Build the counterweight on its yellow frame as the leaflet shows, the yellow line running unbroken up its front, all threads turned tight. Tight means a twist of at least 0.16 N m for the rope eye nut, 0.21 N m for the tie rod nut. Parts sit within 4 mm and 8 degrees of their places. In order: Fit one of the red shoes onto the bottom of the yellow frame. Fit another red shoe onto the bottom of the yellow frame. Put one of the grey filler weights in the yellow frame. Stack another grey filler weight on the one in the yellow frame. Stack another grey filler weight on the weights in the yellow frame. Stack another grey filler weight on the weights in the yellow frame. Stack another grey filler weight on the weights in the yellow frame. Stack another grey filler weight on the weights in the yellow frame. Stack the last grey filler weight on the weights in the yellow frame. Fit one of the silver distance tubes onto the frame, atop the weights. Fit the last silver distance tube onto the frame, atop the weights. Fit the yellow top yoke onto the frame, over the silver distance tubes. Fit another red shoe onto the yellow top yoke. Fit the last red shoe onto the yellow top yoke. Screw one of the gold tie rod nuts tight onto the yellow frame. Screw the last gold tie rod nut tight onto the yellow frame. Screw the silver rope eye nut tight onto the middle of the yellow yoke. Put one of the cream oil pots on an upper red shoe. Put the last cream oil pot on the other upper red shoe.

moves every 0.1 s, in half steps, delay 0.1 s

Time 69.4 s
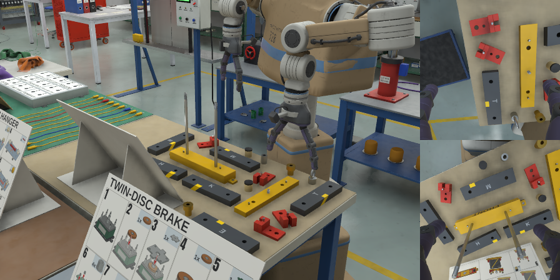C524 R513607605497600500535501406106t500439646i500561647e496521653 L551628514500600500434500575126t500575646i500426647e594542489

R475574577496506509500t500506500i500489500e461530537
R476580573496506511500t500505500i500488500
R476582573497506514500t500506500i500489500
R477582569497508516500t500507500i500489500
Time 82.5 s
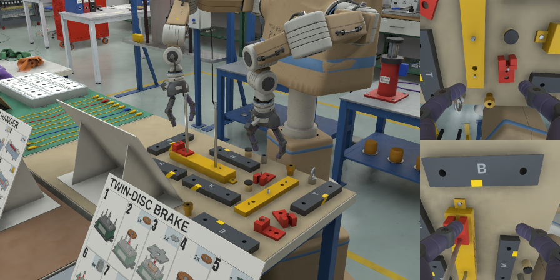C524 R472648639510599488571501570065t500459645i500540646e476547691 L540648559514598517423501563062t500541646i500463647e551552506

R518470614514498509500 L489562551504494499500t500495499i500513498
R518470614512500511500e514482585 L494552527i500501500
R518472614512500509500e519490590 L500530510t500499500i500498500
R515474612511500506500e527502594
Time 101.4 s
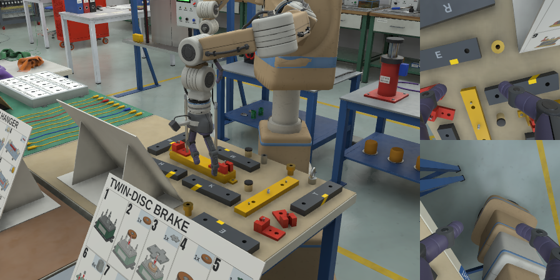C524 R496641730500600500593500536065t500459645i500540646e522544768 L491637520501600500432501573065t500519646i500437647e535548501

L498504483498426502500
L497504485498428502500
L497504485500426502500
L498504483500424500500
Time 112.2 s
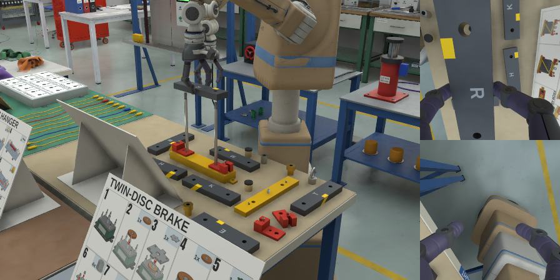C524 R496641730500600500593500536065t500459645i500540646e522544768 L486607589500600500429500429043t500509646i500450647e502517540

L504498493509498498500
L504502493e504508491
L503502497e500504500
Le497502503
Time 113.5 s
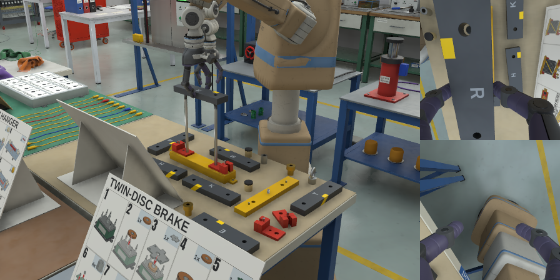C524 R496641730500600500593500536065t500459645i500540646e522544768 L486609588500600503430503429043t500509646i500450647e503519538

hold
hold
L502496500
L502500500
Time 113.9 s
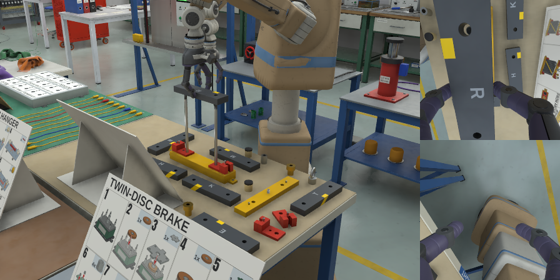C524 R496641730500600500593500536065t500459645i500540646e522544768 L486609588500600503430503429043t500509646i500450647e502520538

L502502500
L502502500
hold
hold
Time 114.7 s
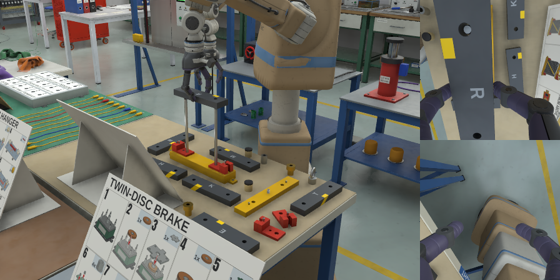C524 R496641730500600500593500536065t500459645i500540646e522544768 L486615588501600503430502429043t500509646i500450647e499524539

L502570500e474550517
L504578499500500500500e473556519
L504578499t500471482i500549488e477556520
L504578499e481560512
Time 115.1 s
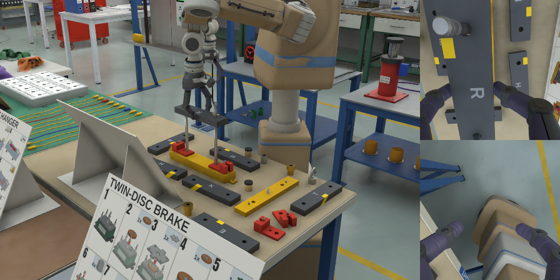C524 R495641730500600500593500536065t500459645i500540646e522544768 L486633588501600502429502429043t500509646i500450647e493536542

L502578498e485558511
L502576498
L504574499e492574507
L504558501e498566498
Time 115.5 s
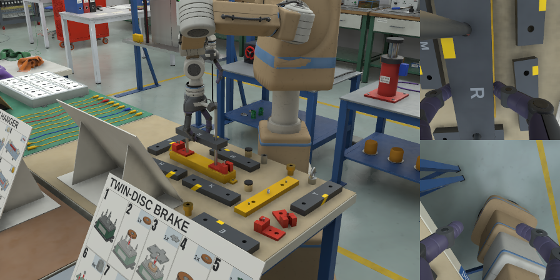C524 R496641730500600500593500536065t500459645i500540646e522544768 L486652588501600502430502429043t500509646i500450647e490550545

L504546499
L502530498
L502516498
L502506500
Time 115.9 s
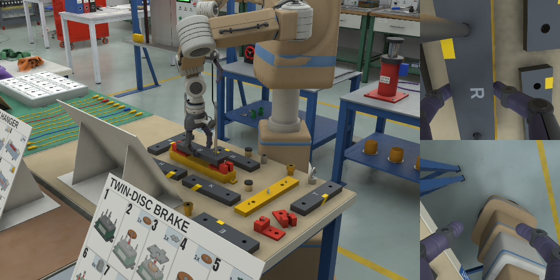C524 R496641730500600500593500536065t500459645i500540646e521544768 L486663588501600502429502429043t500509646i500450647e490558545

L502504500
hold
hold
hold
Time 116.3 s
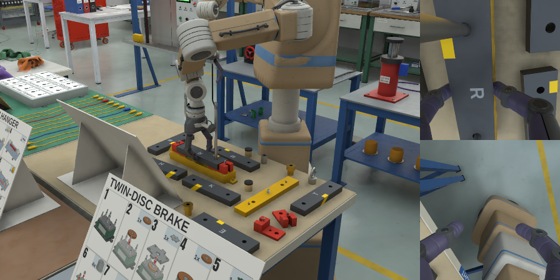C524 R496641730500600500593500536065t500459645i500540646e521544768 L486665588500600502429502429043t500509646i500450647e490559545

Lt500506499i500487500
Lt500512498i500479498
Lt500511497i500476496
L504504499500500500500t500512500i500485497
Lt500502502i500501500
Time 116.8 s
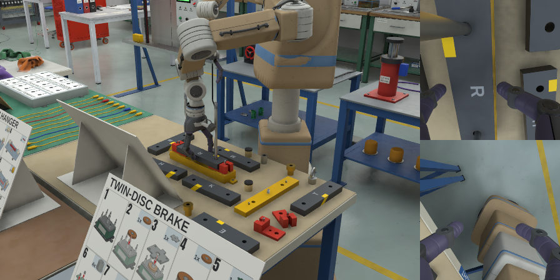C524 R496641730500600500593500536065t500459645i500540646e521544768 L486664588501600503429502429074t500520643i500430645e491559545

Lt500498502i500508502
Li500509502
hold
hold
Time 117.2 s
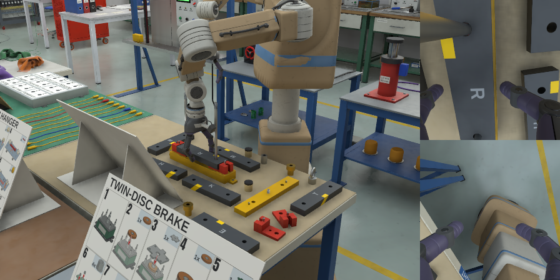C524 R496641730500600500593500536065t500459645i500540646e521544768 L486665588501600503429502429068t500519646i500435646e491560545

hold
L502478498i500501500
L502460498
L500456492
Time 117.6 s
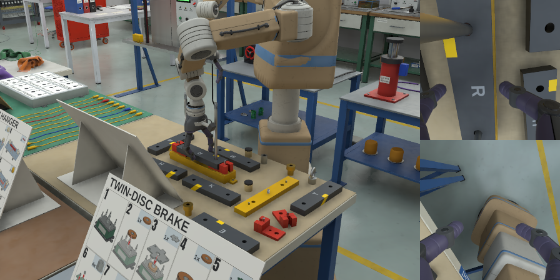C524 R496641730500600500593500536065t500459645i500540646e521544768 L486661588500600503429502429065t500519646i500437647e491557544

L496464479
L489470448498498500500
L484476421498496500500
L489482397498492500500e542492419
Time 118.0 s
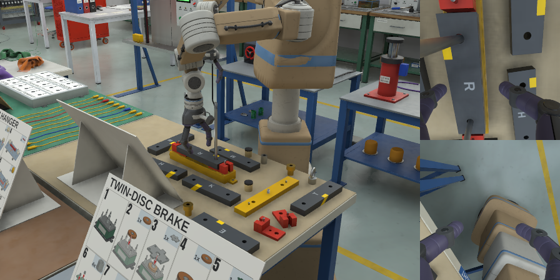C524 R496641730500600500593500536065t500459645i500540646e521544768 L484655579500600502430502428065t500519646i500437647e494552536

L502490388496490501500e553500417
L524500391e565510416
L544508401e573518419
L550516419498498500500
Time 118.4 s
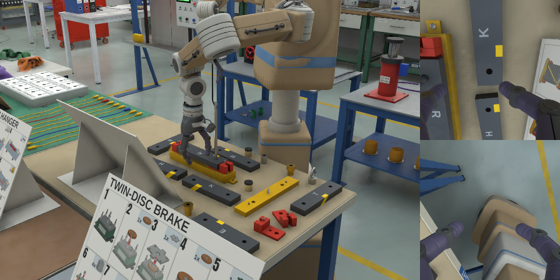C524 R496641730500600500593500536065t500459645i500540646e522544768 L488655557500600501434500425065t500519646i500437647e508554517

L544520438
L530522464
L516520483
L508510493
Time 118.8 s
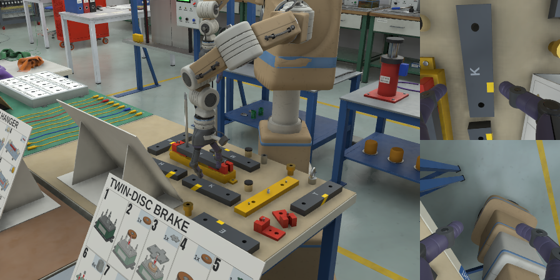C524 R496641730500600500593500536065t500459645i500540646e522544768 L494660547500600500434500425065t500519646i500437647e516557511

hold
hold
L502498500
L502502500
L500522502e495520505
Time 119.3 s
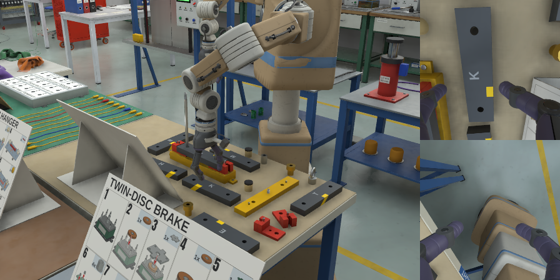C524 R496641730500600500593500536065t500459645i500540646e522544768 L494660547500600500434500425065t500519646i500437647e516557511

L500544502500502500500e494538509
L502552500e492536510
L502544500e492526510
L502536500e492518509
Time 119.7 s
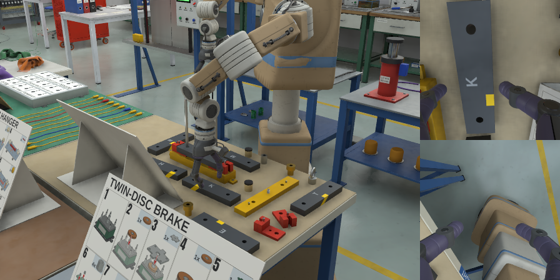C524 R496641730500600500593500536065t500459645i500540646e522544768 L494669547501600500434500425065t500519646i500437647e515564513

L502526500
L502512500
L502502500
hold
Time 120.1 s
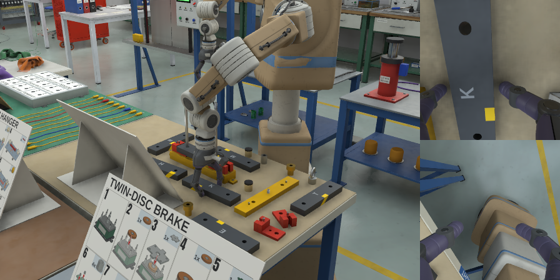C524 R496641730500600500593500536065t500459645i500540646e522544768 L494674547500600500434500425065t500519646i500437647e514566514

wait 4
L502496502
hold
hold
hold
Lt500496501i500505500
hold
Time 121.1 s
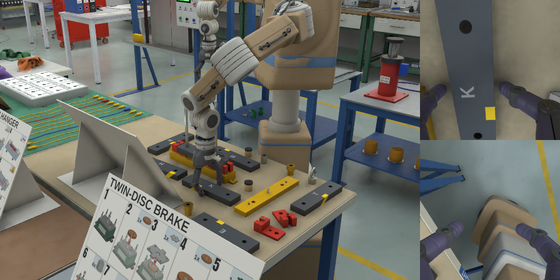C524 R496641730500600500593500536065t500459645i500540646e522544768 L494674547500600500434500425065t500519646i500438647e514566514

Lt500496500i500505500
Lt500494500i500505500
Lt500494500i500505500
Lt500495500i500505500
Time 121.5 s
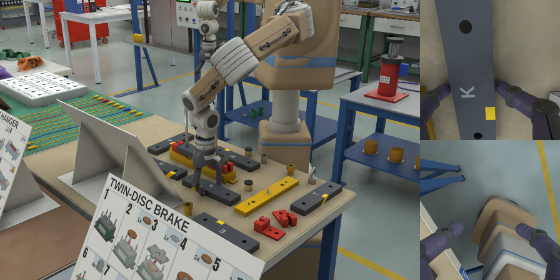C524 R496641730500600500593500536065t500459645i500540646e522544768 L494674547500600500434500425052t500513646i500444647e514566514

Lt500500499i500505500
L502498500i500505500
Lt500497499i500501500
Lt500485495i500518500
Lt500476488i500537496
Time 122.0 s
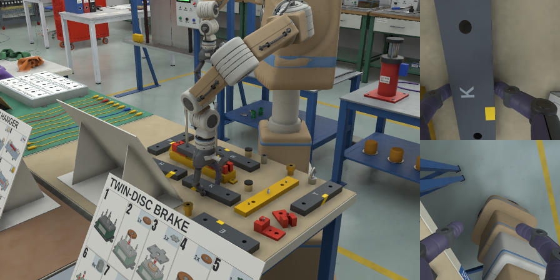C524 R496641730500600500593500536065t500459645i500540646e522544768 L494674547500600500434500425045t500510646i500449647e514566514

Lt500470482i500549489
Lt500472482i500549489
Lt500471483i500549489
Lt500472483
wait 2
L503480503
L503460503500502500500
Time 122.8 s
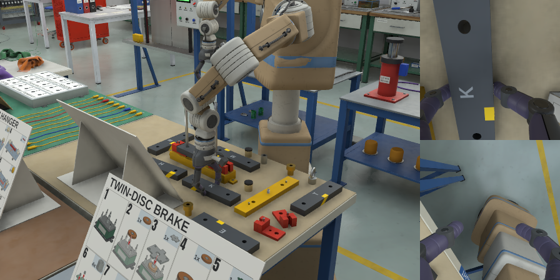C524 R496641730500600500593500536065t500459645i500540646e522544768 L494674547500600500434500425043t500509646i500450647e514565513

L501428504500516500500
L503394505502534500500
L503386507502552500500
L503394507500564498500
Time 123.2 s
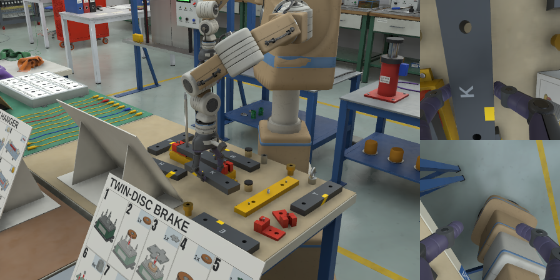C524 R496641729500600500593500536065t500459645i500540646e522544768 L494657548499600500419499442043t500509646i500450647e518557509

Re497498497 L500408510500572498500e498458500
L499416512500572498500e500454502
L501422515500572498500
L503430515500572498500
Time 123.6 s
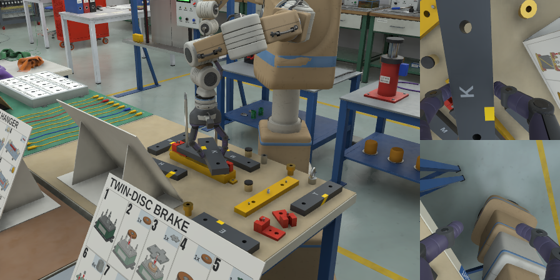C524 R495641730500600500593500536065t500459645i500540646e521544768 L494640550499600500400499491043t500509646i500450647e519548509

L502434517500572498500
L502434519500572498500e493452513
L501436523498572498500e486452517
L501438525498572500500e488454520
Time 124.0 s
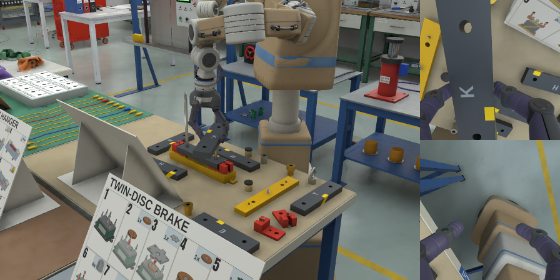C524 R496641729500600500593500536065t500459645i500540646e522544768 L494629553499600500410499543043t500509646i500450647e519541510

L500438529500572498500e486450526
L500440531500572498500e486452526
L501444533498570500500e484458527
L500446537498570500500e482454535
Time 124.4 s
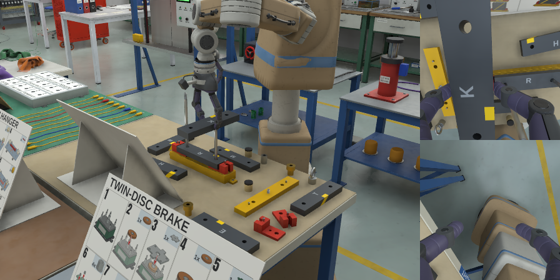C524 R496641730500600500593500536065t500459645i500540646e521544768 L494618560499600501444499583043t500509646i500450647e517532514

L499448541498570498500e483446539
L500450547498574500500e480450545
L502454549498572500500e480456545
L501456553500570500500e480464547
